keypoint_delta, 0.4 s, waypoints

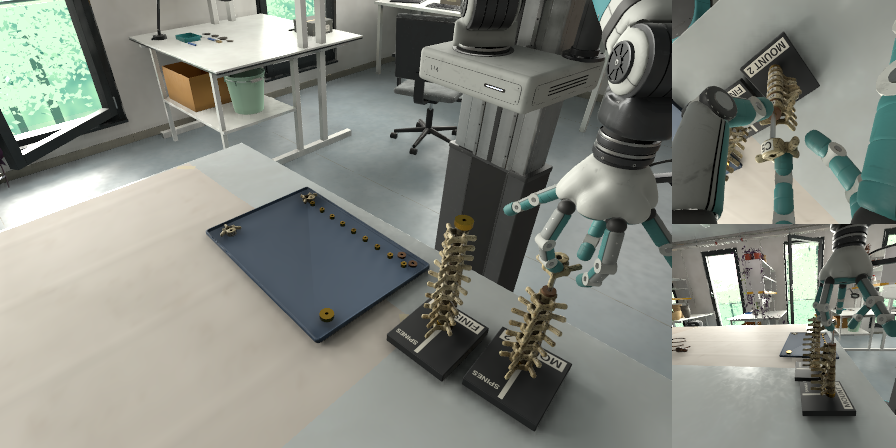R 308 378 430, -2 100 -2, -69 -3 -72, 41, tips 0 -29 146, 113 -37 129, 17 23 146, -17 23 146, -113 -37 129. Base. Camera 626, -1 59 81, 100 2 0

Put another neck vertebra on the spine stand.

R499507502518500518488500485t500501500i498500501m500500500r481527506l500500500 B500500500
